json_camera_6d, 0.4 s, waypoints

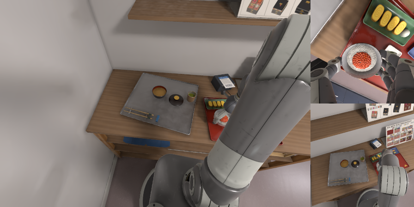R 415 80 768, 0 57 82, 90 -36 25, 107, tips 0 -68 176, 30 54 178, 0 62 178, -30 55 178. Base. Camera 766, 0 -57 -82
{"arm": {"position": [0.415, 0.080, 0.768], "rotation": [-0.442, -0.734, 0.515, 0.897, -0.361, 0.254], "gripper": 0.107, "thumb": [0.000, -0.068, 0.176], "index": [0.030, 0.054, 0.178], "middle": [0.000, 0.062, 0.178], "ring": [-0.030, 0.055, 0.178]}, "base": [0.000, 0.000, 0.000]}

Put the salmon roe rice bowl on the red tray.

{"arm": {"position": [0.413, 0.090, 0.785], "rotation": [-0.442, -0.734, 0.515, 0.897, -0.361, 0.254], "gripper": 0.092, "thumb": [0.000, -0.049, 0.176], "index": [0.030, 0.046, 0.178], "middle": [0.000, 0.046, 0.178], "ring": [-0.030, 0.045, 0.178]}, "base": [0.000, 0.000, 0.000]}
